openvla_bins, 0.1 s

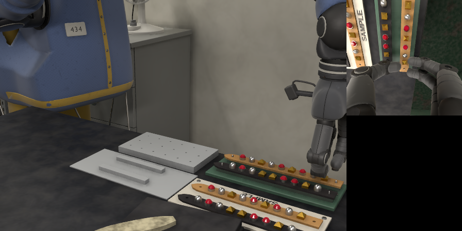R 283 101 798, 1 95 32, 56 -27 79, 13, tips 0 -19 159, 15 17 160, -15 17 160. Base. Camera 396, 0 -95 -32

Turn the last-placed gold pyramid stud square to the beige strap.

128 131 130 128 128 128 22 128 128 128 128 128 128 128 128 128 128 128 128
